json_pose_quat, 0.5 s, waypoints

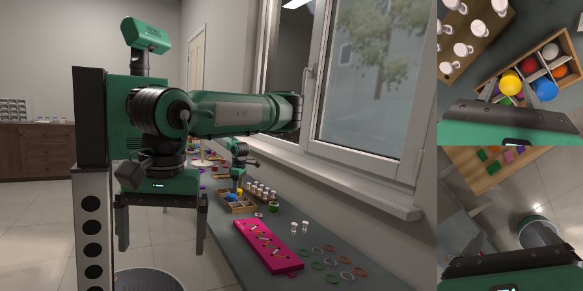R 79 -683 263, 1 -1 -100, -95 32 -1, 110. L 521 21 51, 1 -1 -100, -69 -72 0, 58. Base. Camera 42 -1041 494, 32 93 -19, 95 -31 6
{"right": {"position": [0.079, -0.683, 0.263], "rotation": [0.001, -0.584, 0.812, -0.004], "gripper": 0.110}, "left": {"position": [0.521, 0.021, 0.051], "rotation": [0.001, 0.928, -0.372, 0.006], "gripper": 0.058}, "base": [0.000, 0.000, 0.000]}

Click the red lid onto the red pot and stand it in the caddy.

{"left": {"position": [0.524, 0.033, 0.082], "rotation": [0.000, 0.930, -0.368, 0.005], "gripper": 0.062}}
